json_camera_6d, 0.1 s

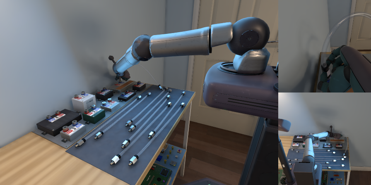R -145 -100 1223, -45 48 75, 67 -37 64, 6, tips 17 32 106, 18 61 108, 7 45 63, -10 43 56, -22 42 51. Base. Camera 451, -3 -91 -40
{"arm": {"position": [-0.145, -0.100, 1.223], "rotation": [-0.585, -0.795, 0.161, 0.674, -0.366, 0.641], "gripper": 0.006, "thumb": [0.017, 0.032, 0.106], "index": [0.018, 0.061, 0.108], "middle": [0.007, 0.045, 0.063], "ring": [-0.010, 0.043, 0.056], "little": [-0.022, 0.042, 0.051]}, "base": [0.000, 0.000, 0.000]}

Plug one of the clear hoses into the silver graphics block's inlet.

{"arm": {"position": [-0.144, -0.093, 1.226], "rotation": [-0.585, -0.795, 0.161, 0.674, -0.366, 0.641], "gripper": 0.000, "thumb": [0.020, 0.056, 0.091], "index": [0.023, 0.038, 0.092], "middle": [0.007, 0.045, 0.063], "ring": [-0.010, 0.043, 0.055], "little": [-0.022, 0.042, 0.050]}, "base": [0.000, 0.000, 0.000]}
